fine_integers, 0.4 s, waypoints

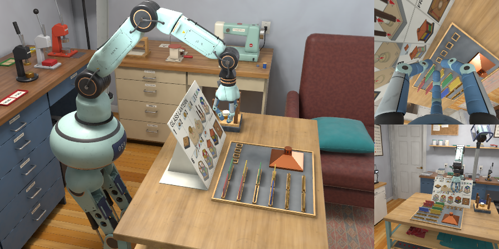R 553 20 1042, 1 1 -100, 100 1 1, 21, tips 0 -18 147, 16 9 147, -16 9 147. Base. Camera 742 -1400 1780, -21 85 -48, 97 24 0
55330,1957,104178,22108,22307,250,2055,0,-1823,14670,1592,915,14680,-1588,896,14694,0,0,0

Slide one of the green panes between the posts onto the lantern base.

59677,-11332,95224,22288,22112,131,2054,0,-1837,14706,1556,958,14679,-1561,944,14714,-3,-2,-1
